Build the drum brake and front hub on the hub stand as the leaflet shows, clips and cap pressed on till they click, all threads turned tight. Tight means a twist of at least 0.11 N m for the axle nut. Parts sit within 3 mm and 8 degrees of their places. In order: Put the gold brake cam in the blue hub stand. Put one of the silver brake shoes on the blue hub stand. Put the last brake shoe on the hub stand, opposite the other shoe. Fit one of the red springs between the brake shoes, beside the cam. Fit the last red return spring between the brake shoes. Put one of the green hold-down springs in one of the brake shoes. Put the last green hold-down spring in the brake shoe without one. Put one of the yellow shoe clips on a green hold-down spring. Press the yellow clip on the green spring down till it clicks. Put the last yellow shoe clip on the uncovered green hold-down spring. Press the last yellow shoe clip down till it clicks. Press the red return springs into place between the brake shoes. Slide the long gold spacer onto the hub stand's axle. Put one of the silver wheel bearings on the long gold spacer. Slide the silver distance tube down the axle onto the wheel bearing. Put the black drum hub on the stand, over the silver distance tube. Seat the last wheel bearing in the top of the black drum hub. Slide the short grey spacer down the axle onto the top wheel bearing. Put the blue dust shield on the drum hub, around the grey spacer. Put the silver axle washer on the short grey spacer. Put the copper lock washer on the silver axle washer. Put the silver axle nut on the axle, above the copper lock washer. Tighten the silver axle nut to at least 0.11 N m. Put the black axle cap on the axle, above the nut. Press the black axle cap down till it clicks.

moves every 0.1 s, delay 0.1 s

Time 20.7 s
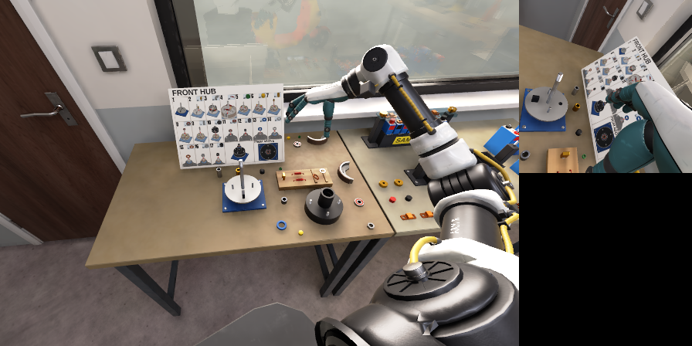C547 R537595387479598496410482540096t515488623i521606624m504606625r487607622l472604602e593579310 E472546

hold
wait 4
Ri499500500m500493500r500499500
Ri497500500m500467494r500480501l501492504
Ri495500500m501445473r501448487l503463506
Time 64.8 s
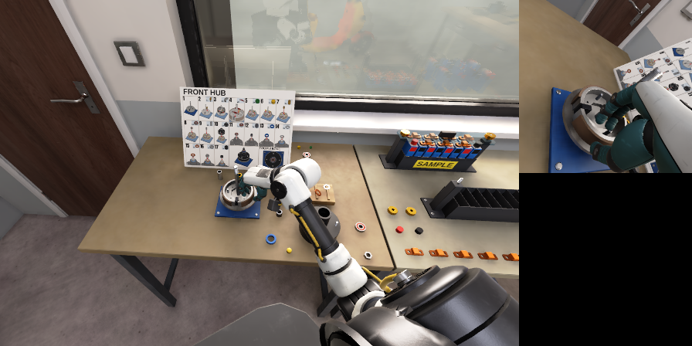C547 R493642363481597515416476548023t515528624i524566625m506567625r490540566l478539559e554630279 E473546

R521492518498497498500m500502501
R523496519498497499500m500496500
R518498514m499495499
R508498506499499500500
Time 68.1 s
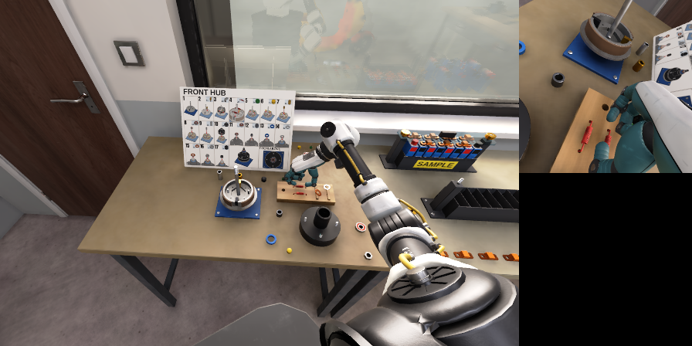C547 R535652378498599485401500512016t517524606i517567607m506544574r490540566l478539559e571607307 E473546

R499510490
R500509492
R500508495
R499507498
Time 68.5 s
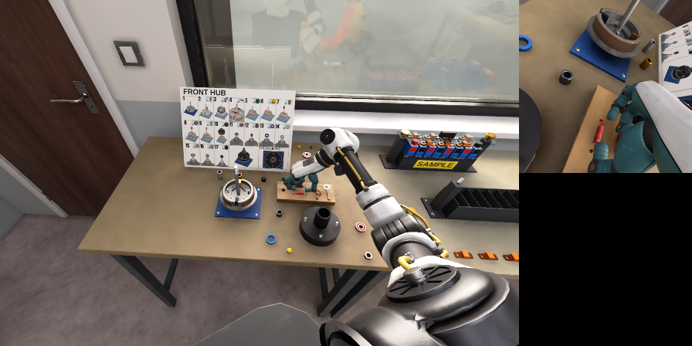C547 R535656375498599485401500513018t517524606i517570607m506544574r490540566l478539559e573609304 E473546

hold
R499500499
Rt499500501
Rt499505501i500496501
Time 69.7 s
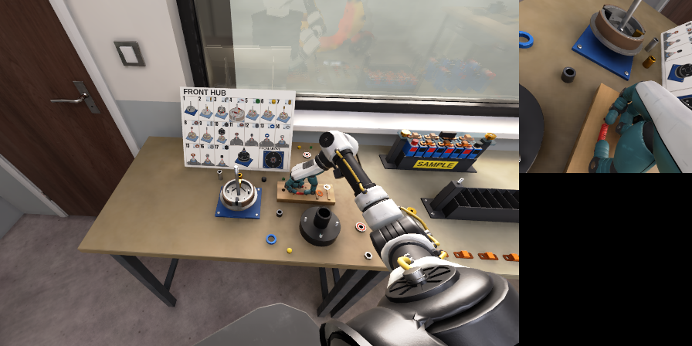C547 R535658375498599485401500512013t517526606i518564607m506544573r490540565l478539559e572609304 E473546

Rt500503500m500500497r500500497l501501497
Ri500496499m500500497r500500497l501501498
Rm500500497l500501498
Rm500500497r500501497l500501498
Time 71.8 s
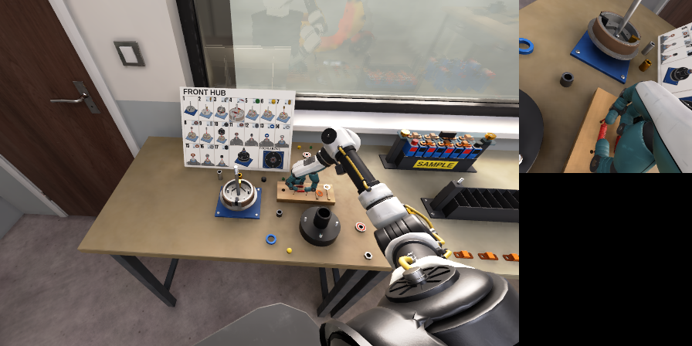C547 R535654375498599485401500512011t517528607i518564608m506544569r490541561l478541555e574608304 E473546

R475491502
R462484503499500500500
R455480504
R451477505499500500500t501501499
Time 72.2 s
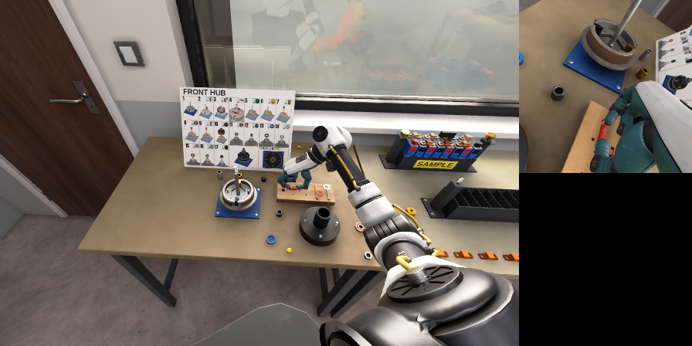C547 R526651376498599485401500513011t517528607i518564608m506544569r490541561l478541555e567610306 E473546

R450477504498500500500
R450480502498501500500
R449485500
R448492498499501500500
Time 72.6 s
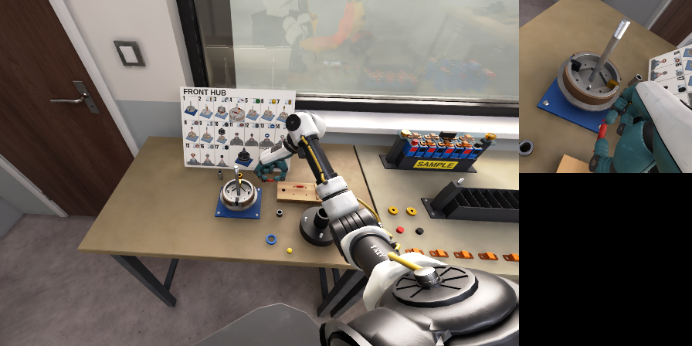C547 R506642378498598482401500513011t518528607i518564608m506544569r490541561l478541555e549612311 E473546

R450499496
R460504496
R472505496500500500500
R486503497
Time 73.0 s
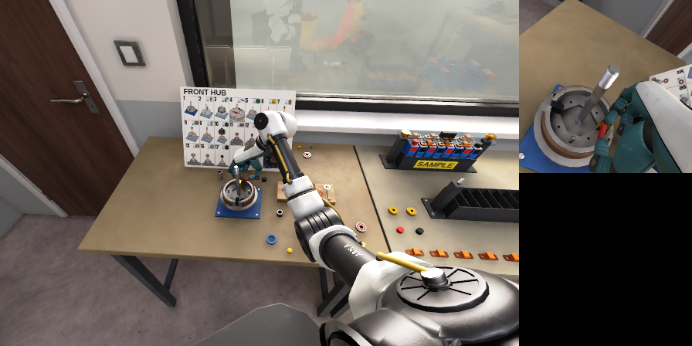C547 R486642377498598481401500514011t518528607i517564608m506544569r490541561l478541555e531613312 E473546

hold
hold
hold
R499503497500499501500
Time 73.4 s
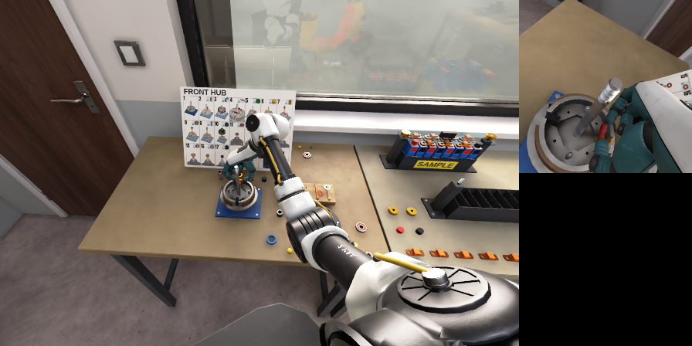C547 R483643377498598481401501514011t518528607i517564608m506544569r490541561l478541555e528613311 E473546

R499507496499497501500
R500508496
R499505498
R499504498
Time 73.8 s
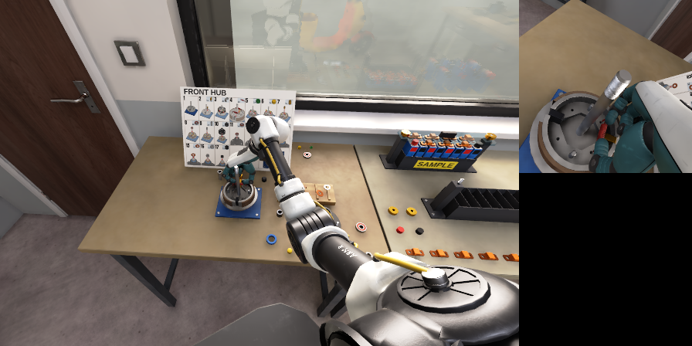C547 R483646376497598479401500511011t518528607i517564608m506544569r490541561l478541555e528613311 E473546

R500502499
Rt499501499i501497498
hold
hold
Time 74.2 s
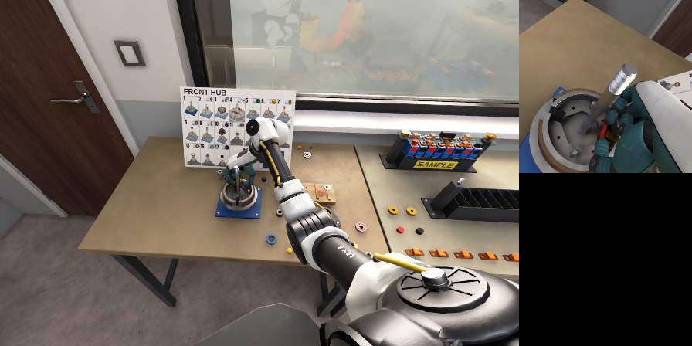C547 R483647376497598480401500511011t518528607i518564608m506544569r490541561l478541555e528613311 E473546

hold
Ri500499500
Rt500500501i499500500
Rt500498500i500502500
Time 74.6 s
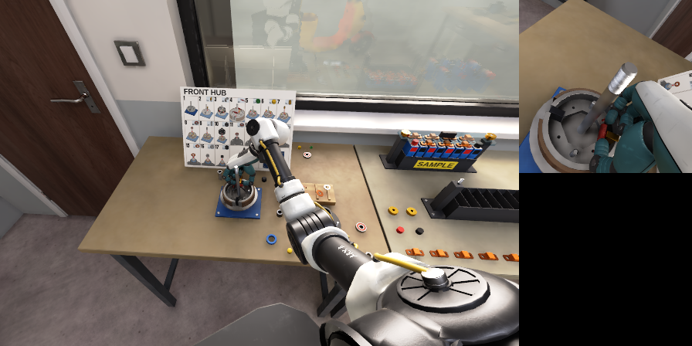C547 R483647376497598480401500511011t518528607i518564608m506544569r490541561l478541555e528613311 E473546

Rt500495501i500504500
Rt500495500i500504500
hold
Rt499498500
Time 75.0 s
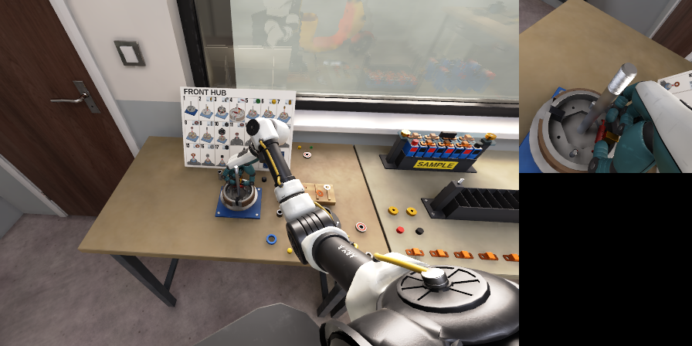C547 R483647376497598480401500511017t518524607i518568608m506544569r490541561l478541555e528613311 E473546

Rt499499500
R500497498
R500493499500499500500
R500489500501497500500t500501500i500501500m500500501r500500501l500500501
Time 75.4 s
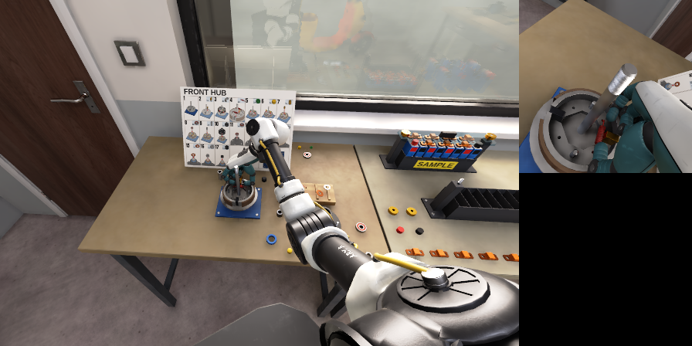C547 R483647376498598479401500511018t517523607i518568608m506544569r490541561l478541555e528613311 E473546

R500488502503495500500m500500503r500500502l500500502
R500491502503495500500m500500504
R500495500502497499500r500500502l500500502
Rm500500502r500500502
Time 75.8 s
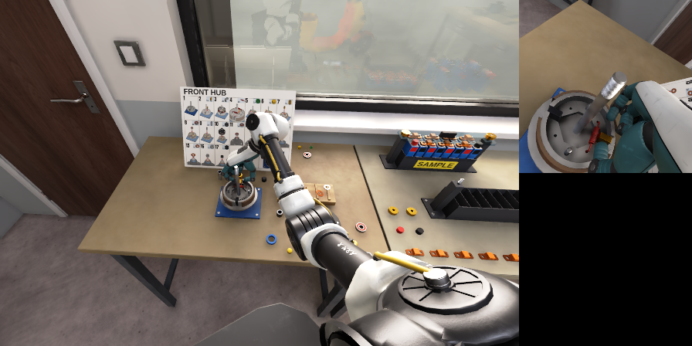C547 R483644377499598482400500506017t517524607i518569608m506544572r490541563l478541557e528612312 E473546

hold
Rm500500501r500500502
R506497500l501499501
R516494502r500499501
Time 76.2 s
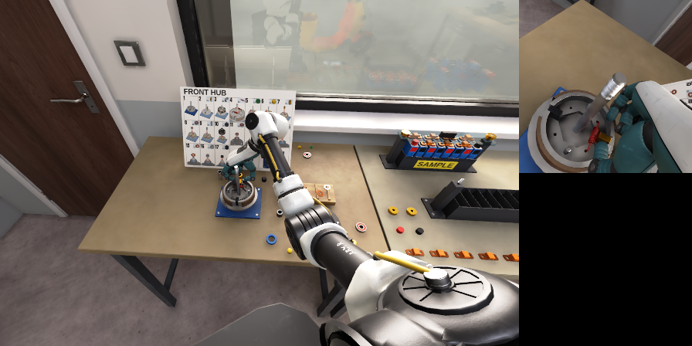C547 R483643377500598483400500505017t517524607i518569608m506544574r490541565l478541558e527611312 E473546

R530493504501501500500i499501500
R543495506501502500500l501499501
R550500507500502500500
R551504507500502500500
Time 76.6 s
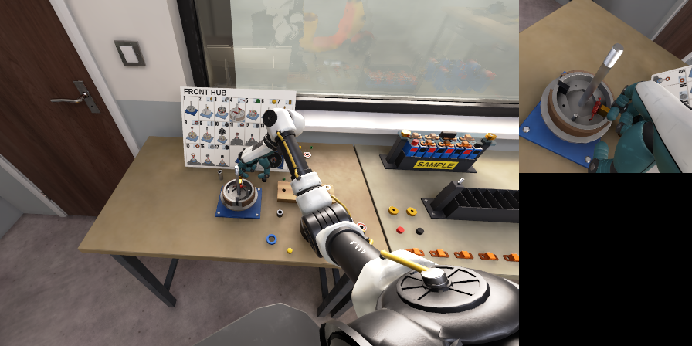C547 R498642380499599484400500506018t517524607i517570608m506544574r490540566l479539559e537611313 E473546

R550508507501503500500
R549510507
R548512507501502500500
R547513506501502500500
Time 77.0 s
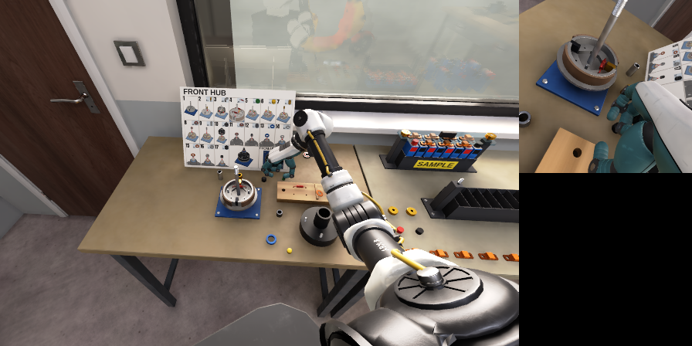C547 R521647384499599485400500510018t517524607i517570608m506544574r490540566l479539560e556608314 E473546

R543511506501502500500
R533507504
R520503502500501500500
R508500500
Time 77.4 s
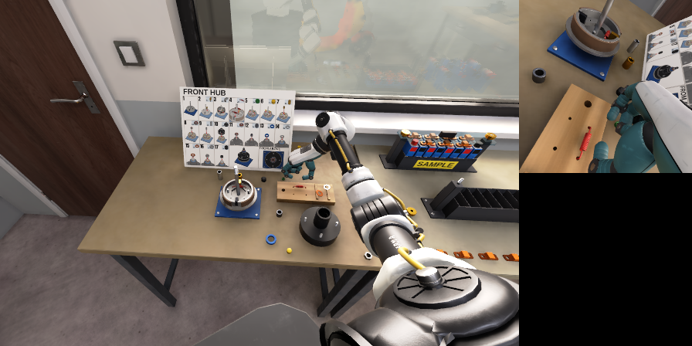C547 R534651386498599485401500512018t517524607i517570608m506544574r490540566l479539560e562605314 E473546

hold
R499498498
hold
R500503495
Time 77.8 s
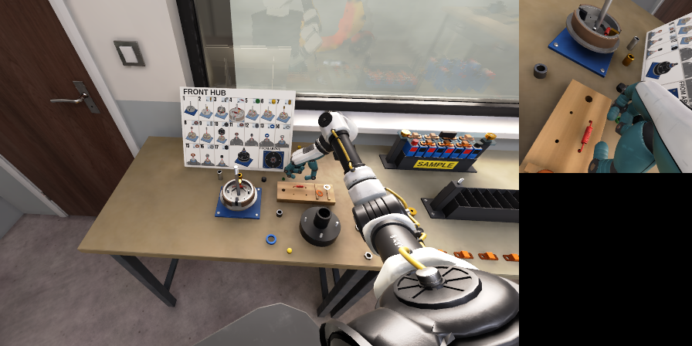C547 R536651386498599485401500512018t517524607i517570608m506544574r490540566l479539560e563604314 E473546

R499510490
R499514488
R499513492
R499508496
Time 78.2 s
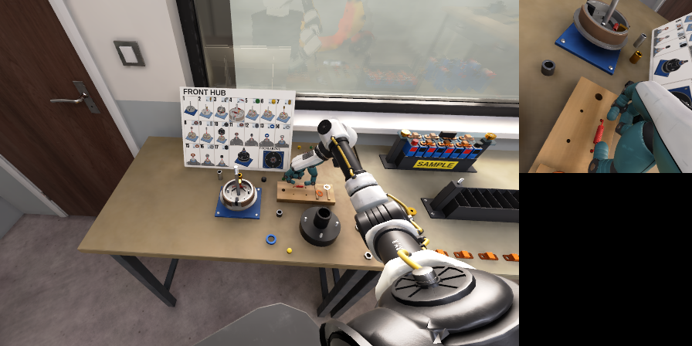C547 R536656383498599485401500512018t517524607i517570608m506544574r490540566l479539560e565606312 E473546

R499503498
R500500499
Rt500505500i500495500
hold
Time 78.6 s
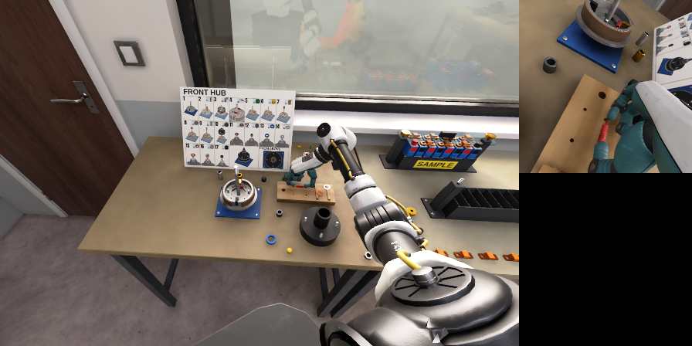C547 R535658383498599485401500512018t517524606i517570607m506544574r490540566l479539560e564607311 E473546

hold
Rt500498500i501495500
hold
Rt500498500i500499500
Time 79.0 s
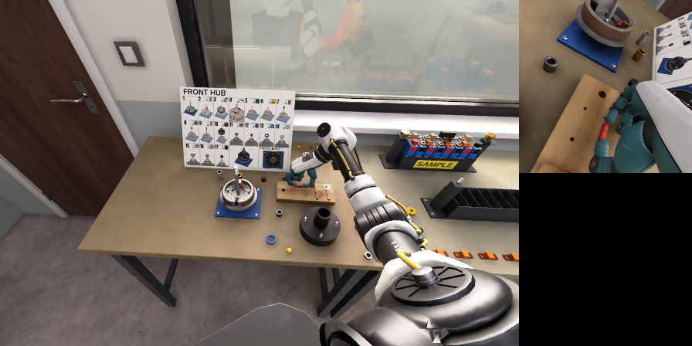C547 R535658383498599485401500512012t518527606i518564608m506544574r490540566l479539560e564607311 E473546

Rt500503499i500499499m500500499r500500499l500500499
Rm500500497r500500497l500500497
Rt500504499i500498499l501500497
Rm500500497r500500497
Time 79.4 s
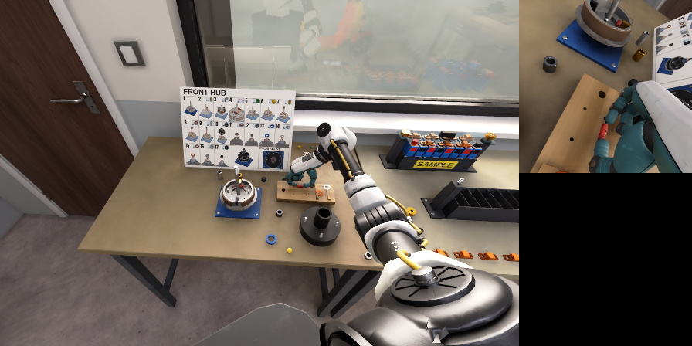C547 R536658383498599485401500512012t518527606i518564607m506544572r490540564l479539558e564607311 E473546

Rm500500497r500500497l501501497
Ri501496499m500500497
Rm500500497r500500497
Rm500500497r500501498l500501498
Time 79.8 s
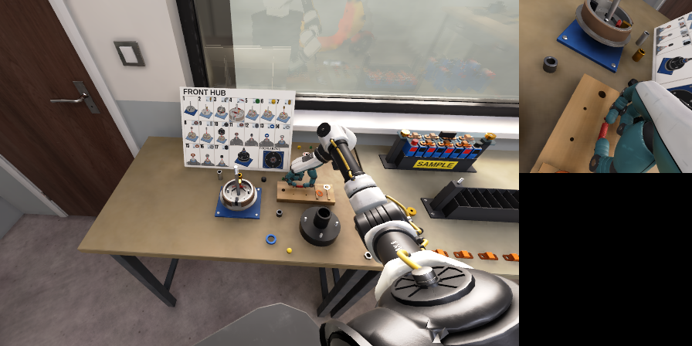C547 R536658383498599485401500512011t518528606i518565607m506544568r490540561l479540554e564607311 E473546

R499497498t499501499
R499494498i500497499r500502499l500501500
R499489499m500500501r500501500l500500501
R499486499
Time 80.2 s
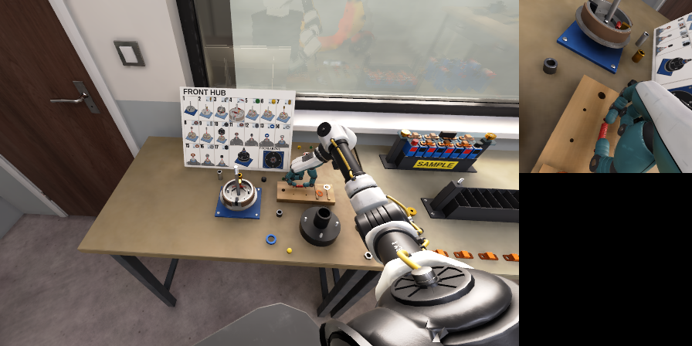C547 R535657383498599485401500512011t517528606i518565608m506544566r490541559l479541553e565607311 E473546

R500490499r500500501
R500495498t500501500i500498500m500500501l501499501
Rm500500501
Rt500504501i500496501m500500507r500499506l500499505
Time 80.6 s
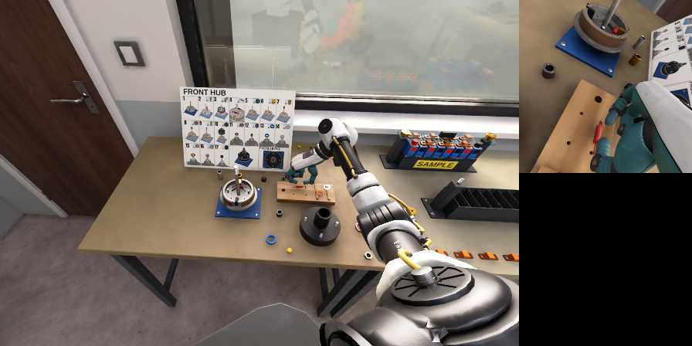C547 R535654383498599485401500512008t517529605i518562607m506544567r490541560l479540555e566606311 E473546

Rl500499505
R504493496500501500500t500504501i500496501
R510486491501502500500t501503500i501495500
R511487490t501503500i501495500
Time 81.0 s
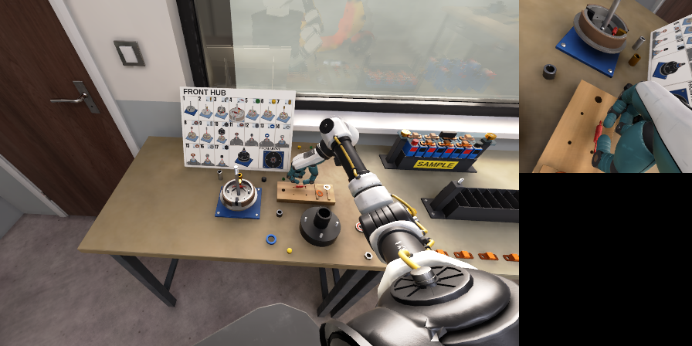C547 R537652382498599485401500513002t517533607i518558608m506544574r490540566l479539559e567606310 E473546

Rt500503500i500495500
Rt500503500i500496500
Rt499503500
R499498500t500496500i499509500
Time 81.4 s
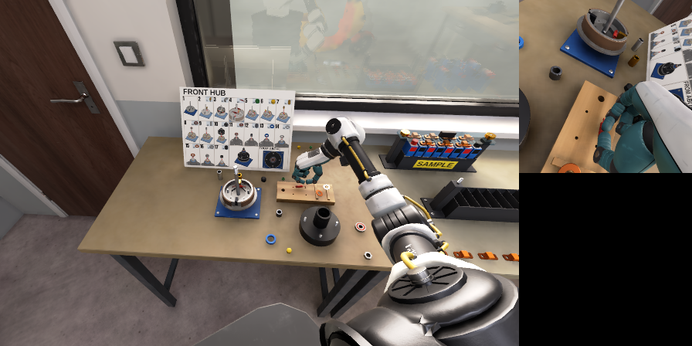C547 R539650381498599486401500514000t518537607i519552608m506544574r490540566l479539560e572605308 E473546

R498498504t499487500i498515500
R497499507t500489499i498515499
R495499509t500491500i499510499
R495499510
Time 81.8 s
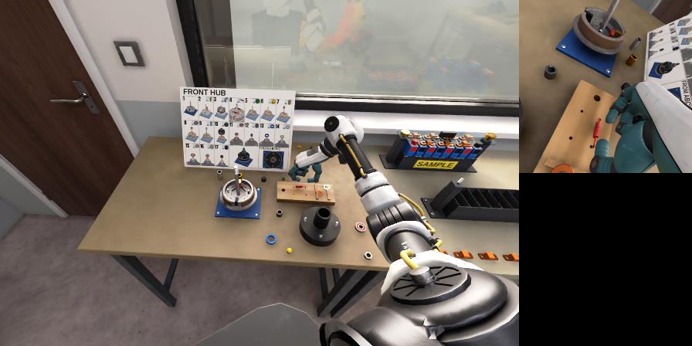C547 R538651383498599486401500514014t517527606i517567608m506544574r490540566l479539560e570605310 E473546

R495498510
R495498509500500499500
hold
hold
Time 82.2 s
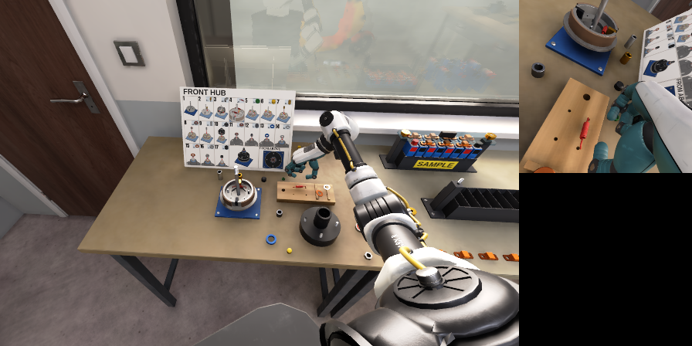C547 R536651387498599485401500514018t517524607i517570607m506544574r490540566l479539560e564604314 E473546

R500498498
R500498499
hold
hold
hold
